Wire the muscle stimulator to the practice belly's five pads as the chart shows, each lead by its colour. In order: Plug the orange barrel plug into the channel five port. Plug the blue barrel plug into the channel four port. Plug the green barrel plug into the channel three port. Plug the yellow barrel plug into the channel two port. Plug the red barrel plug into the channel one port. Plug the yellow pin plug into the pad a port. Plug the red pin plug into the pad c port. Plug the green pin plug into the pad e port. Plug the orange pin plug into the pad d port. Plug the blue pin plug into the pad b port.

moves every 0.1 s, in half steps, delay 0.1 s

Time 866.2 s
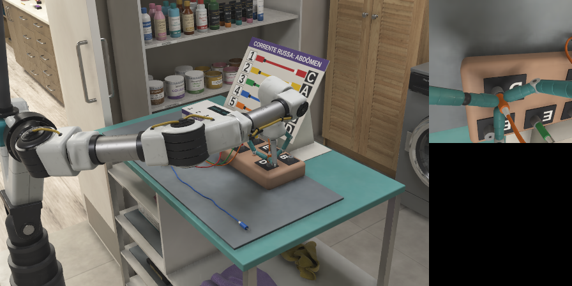C526 R535694595498595530494470595011t500490660i512505666m488505666e476627506

Rt500492505i506505501m493506501
Rt500493505i504504501m495504501
Rt500496504m499501501
R497494500
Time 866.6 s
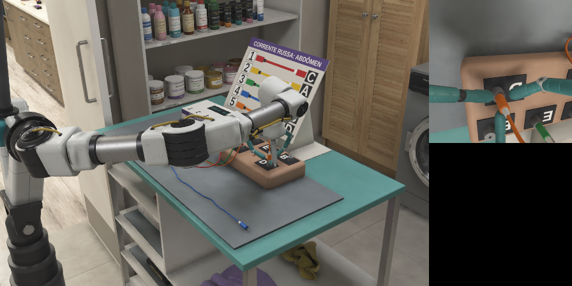C526 R535694595498595530494470595027t500481666i518510667m481510667e476627506

R497492500t500499501
R497484497
R499472493t500499500
R497462477499500499500
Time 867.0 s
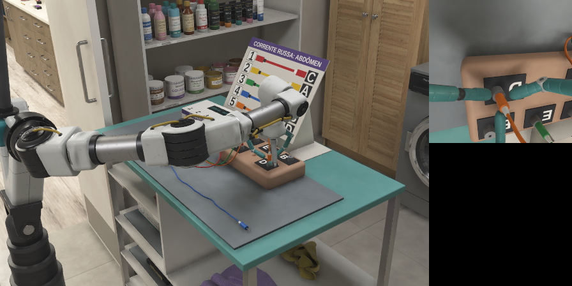C526 R535693595498595530494470595028t500480667i518510667m482510667e476626505

R496454459497498497500e492478477
R487462436492494497500
R476476419483488494500
R463498409475482492500
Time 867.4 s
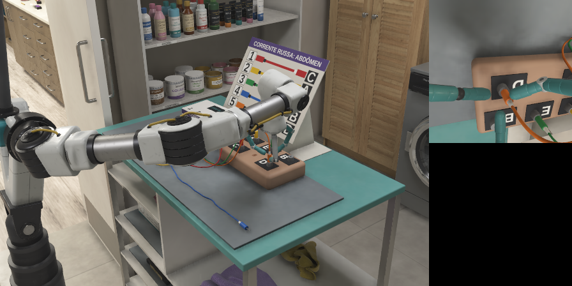C526 R535687589499596529493471595029t500479667i518510667m482510667e475624502

R453516405467478490500
R448528402463476489500
R445532402460474489500
R445534402460474489500
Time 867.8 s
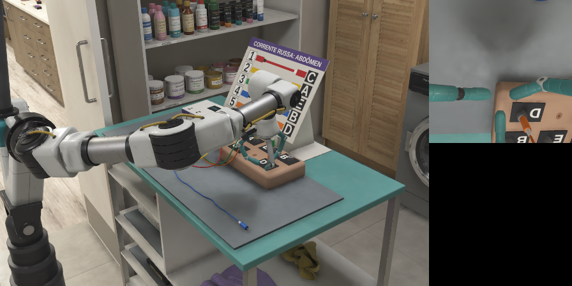C526 R529689572502599514481487597029t500479667i518510667m482510667e471622493

R443534401459474490500
R443534401460474489500
R443536401460474489500e476504453
R445536405460474489500
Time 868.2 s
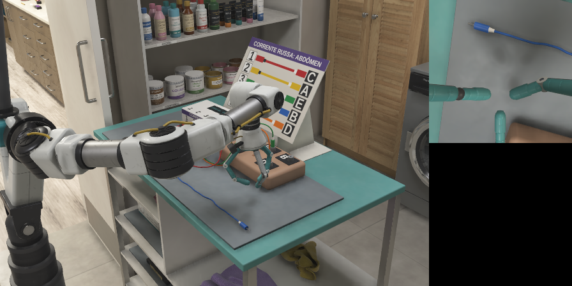C526 R520695555508599492467510594029t500479667i518510667m482510667e467622484

R449538409462476490500
R453536419466478492500
R460534429472480492500
R470528445477484494500
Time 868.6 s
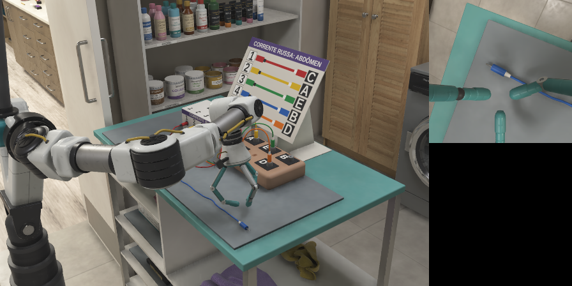C526 R513701538517595474455531584029t500479667i518510667m482510667e463623476

R479520462484490496500
R487510479490496499500
hold
hold
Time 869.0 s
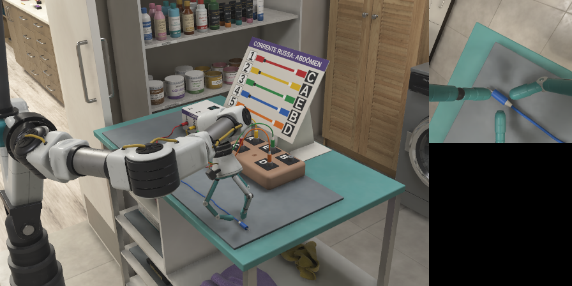C526 R509705529522591465450541576029t500479667i518510667m482510667e461626472

R496498501499500499500
hold
hold
R504502501
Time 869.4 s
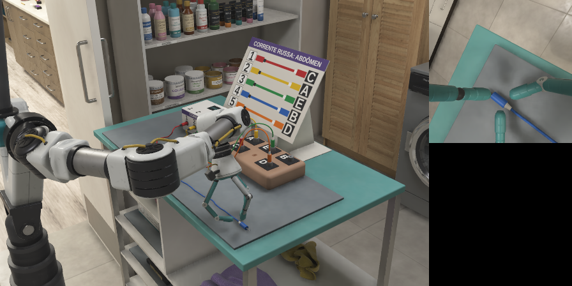C526 R509705529523591464451542576029t500479667i518510667m482510667e462626473

R510510504
R514518506
R514524506500498500500
R510526504
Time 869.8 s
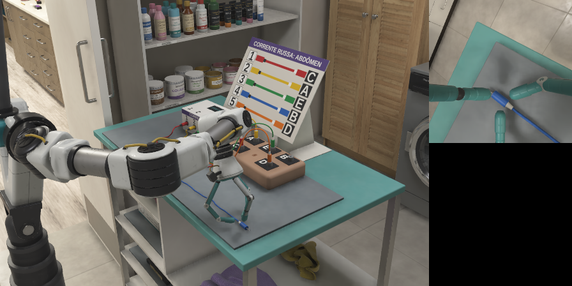C526 R511707530523591464451542576029t500479667i518510667m482510667e462626474

R504524501
R500518503
R497512503
hold
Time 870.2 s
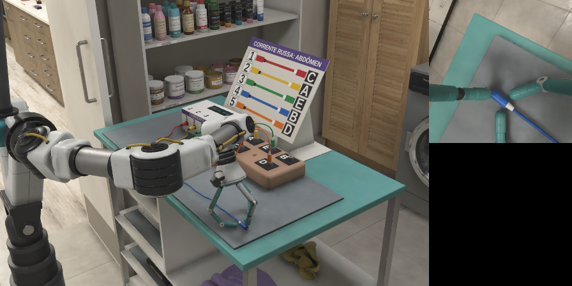C526 R512712530523591464450542576028t500479667i518510667m482510667e463627475

R497504500i500501501
Rm500502501
Ri500503502m500503502
hold
Rm500504502
Rt500505500i496500501m504500501
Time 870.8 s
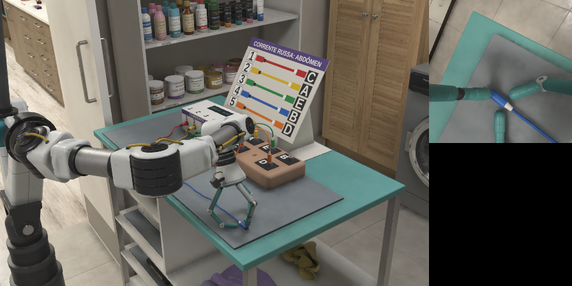C526 R512712530523591465450542576028t500479667i518509666m482509666e463627475

Rm504499501
Rt500505500i496499501
Rt500499500i496499501m504499501
Rt500499500i496499501m504498501
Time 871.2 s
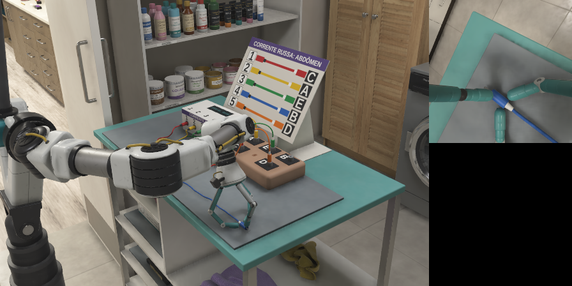C526 R512712530523591465450542576021t500482668i515508667m486508667e463627475

Ri496498501m504498501
Ri496499500m504498500
Ri495499500m505499500
Rt500501499i498500499m502500499
Rt500504498i496499498m504499498
Rt500506497i493497496m507497496
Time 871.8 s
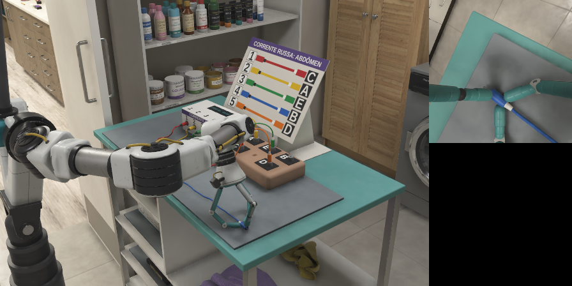C526 R512712530523591465450542576015t500482667i511505666m489505667e463627475

Rt500507497m508497496
R497498500
R497492500t500506498i493497497
R497484500
R497472500
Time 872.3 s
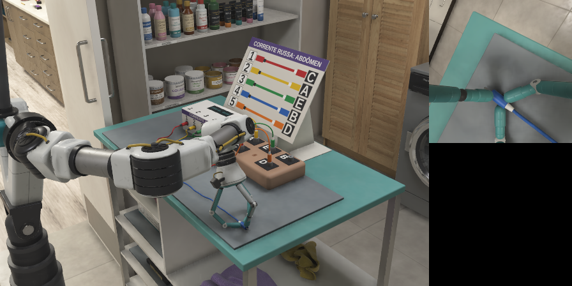C526 R513712530523591465450542576015t500483667i511506666m490505667e463627475

R496466501
R496470501e496488499
R496478501
R497486500
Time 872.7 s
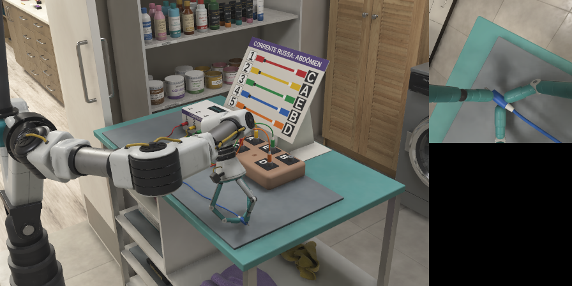C526 R512708530523591465450542576015t500483667i511506666m490505667e463626474

hold
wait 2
R499492504503502500500t500506497i491496496m508495496
R503484508504502501500t500509495i488494494m511494494
R510464521513506504500
